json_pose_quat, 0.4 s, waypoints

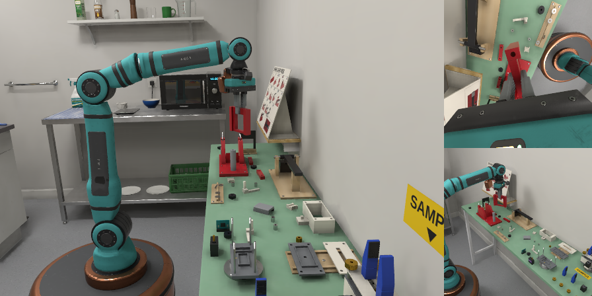R 598 90 279, 0 -1 -100, -75 -66 1, 13. Camera 761 -1204 490, -17 95 -26, 98 17 -3
{"arm": {"position": [0.598, 0.090, 0.279], "rotation": [0.004, 0.910, -0.415, 0.002], "gripper": 0.013}}

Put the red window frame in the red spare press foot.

{"arm": {"position": [0.551, 0.259, 0.281], "rotation": [0.002, 0.991, -0.136, 0.001], "gripper": 0.000}}
